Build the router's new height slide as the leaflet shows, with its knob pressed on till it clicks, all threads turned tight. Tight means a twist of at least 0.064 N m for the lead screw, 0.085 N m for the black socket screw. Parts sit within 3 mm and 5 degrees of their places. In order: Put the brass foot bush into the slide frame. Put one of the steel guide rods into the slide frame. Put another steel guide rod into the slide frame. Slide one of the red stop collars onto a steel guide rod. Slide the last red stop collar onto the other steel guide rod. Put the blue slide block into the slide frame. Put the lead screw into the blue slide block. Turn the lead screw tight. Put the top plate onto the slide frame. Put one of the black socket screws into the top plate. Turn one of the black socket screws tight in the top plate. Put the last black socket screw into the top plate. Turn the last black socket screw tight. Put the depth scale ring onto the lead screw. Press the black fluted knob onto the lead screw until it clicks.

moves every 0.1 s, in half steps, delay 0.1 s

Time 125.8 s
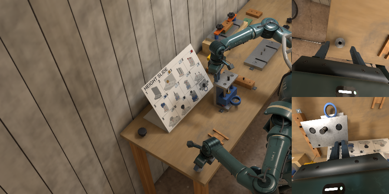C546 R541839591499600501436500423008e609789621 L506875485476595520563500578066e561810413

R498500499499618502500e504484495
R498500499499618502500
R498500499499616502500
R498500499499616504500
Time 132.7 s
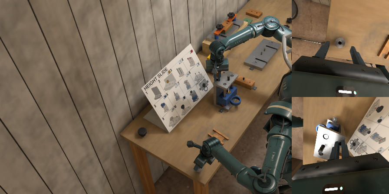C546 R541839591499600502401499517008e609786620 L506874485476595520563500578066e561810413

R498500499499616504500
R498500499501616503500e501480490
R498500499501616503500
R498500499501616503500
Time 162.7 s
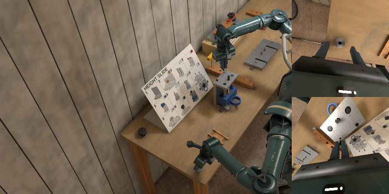C546 R552832605500600500407500464007e621784631 L506875485476595520563500578066e561810413

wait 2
R501506496
R502512492
R502514494
R501514498
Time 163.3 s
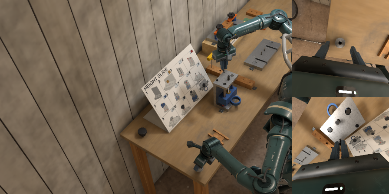C546 R552833604500600500407500464007e621785631 L506875485476595520563500578066e562810413

R500514500
R500512500
R500506500
hold
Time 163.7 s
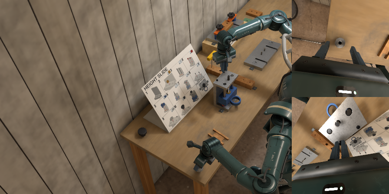C546 R552836604500600500407500464007e621786631 L506875485476595520563500578066e562810413

hold
R500510500
R500518500
R500516500
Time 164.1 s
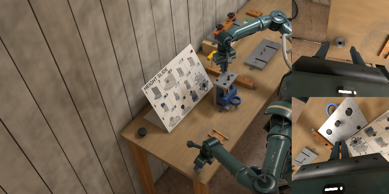C546 R552837604500600500407500464007e621786632 L506875485476595520563500578066e561810413

hold
hold
R497508501500544500500
R497508501502588501500
R497508501502612501500
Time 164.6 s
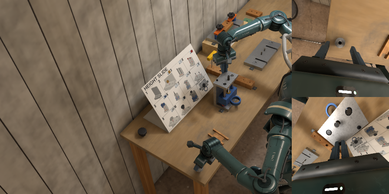C546 R552838604500600500406500466007e621787632 L506874485476595520563500578066e561810413

R499508502502614501500e502482494
R500508500500612500500e502478492
R500508500501612498500
R502508501501614498500
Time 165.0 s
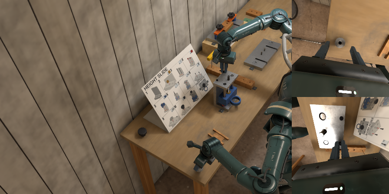C546 R552838604499600500414499550007e622783631 L506874485476595520563500578066e561810413

R502508501503614499500
R502508501503614499500
R502508501500612500500
R503508499500612500500e503478490
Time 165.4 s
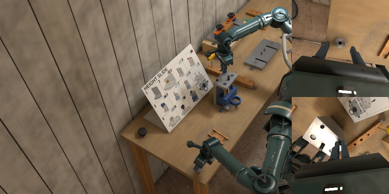C546 R551838604500600500476499597007e622780629 L506875485476595520563500578066e561810413

R503508499501614498500
R503508499501614498500
R503508499501612498500
R503508497501612498500
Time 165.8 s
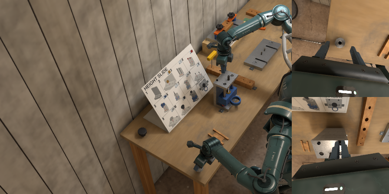C546 R552838604499600500554500584007e623775627 L506874485476595520563500578066e561810413

R503508497501612498500
R503506497501614498500e498474479
R501506496501612498500
R501506496503612499500
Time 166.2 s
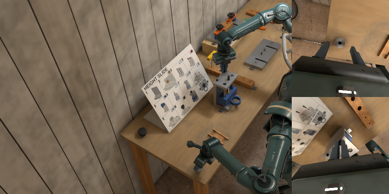C546 R552838604499600500595501530007e623771624 L506874485476595520563500578066e561810413

R501506496503614499500
R501506498500614500500
R499506497500606500500
R499506497500568500500
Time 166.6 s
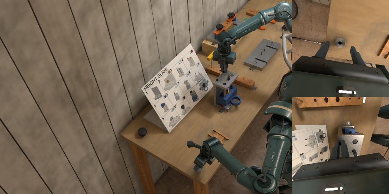C546 R552838604500600501583500444007e623766619 L506874485476595520563500578066e561810413

R499506497500528500500
hold
hold
R500500500
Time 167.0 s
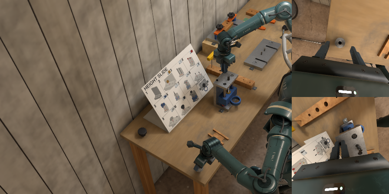C546 R552838604500600500562500422007e623764618 L506874485476595520563500578066e561810413

hold
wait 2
R498504499500454500510
R499506497500408500500
R498506499498386499500
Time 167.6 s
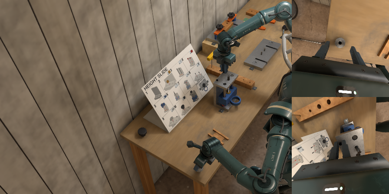C546 R552838604500600500577500436016e623764618 L506874485476595520563500578066e561810413

R500502500498386499500
R500500500498386499500
R501500498500386500500
R500500500500386500500
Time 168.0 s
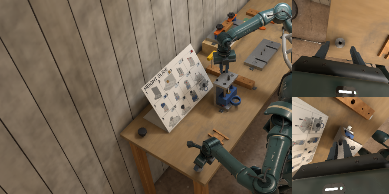C546 R552839604500600500600500502017e623770624 L506874485476595520563500578066e562810413

R500502500498386499500e498520512
R500502500498386499500
R498500499498386499500
R501500498500386500500
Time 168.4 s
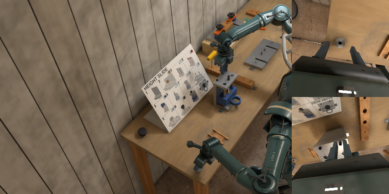C546 R552839604500600500559500581017e622775627 L506875485476595520563500578066e562810413

R500500500500386500500
R500500500498386499500
R500500500498384499500e498516508
R500502500498386499500
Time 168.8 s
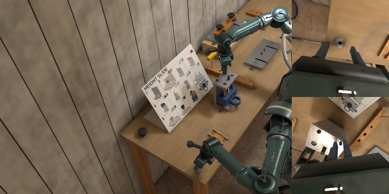C546 R552839604500600500481500598017e622780629 L506874485476595520563500578066e562810413

R500500500500386500500
R500500500500386500500
R500500500498386499500
R501502498498386499500
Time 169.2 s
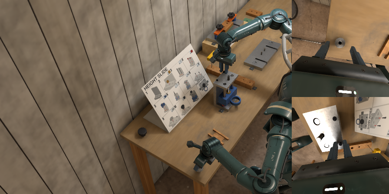C546 R552839604500600501415500553017e622784631 L506875485476595520563500578066e562810413

R498500499498386499500e497512503
R500500500500386500500
R500500500500386500500
R500502500500386500500
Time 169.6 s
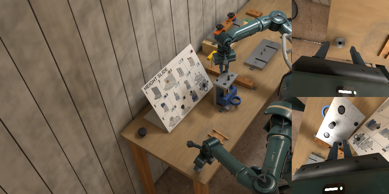C546 R552839604500600500403500475017e621787632 L506874485476595520563500578066e561810413

R500500500498386499500
R500500500498384499500
R500500500500384500500e497510501
R500500500500386500500
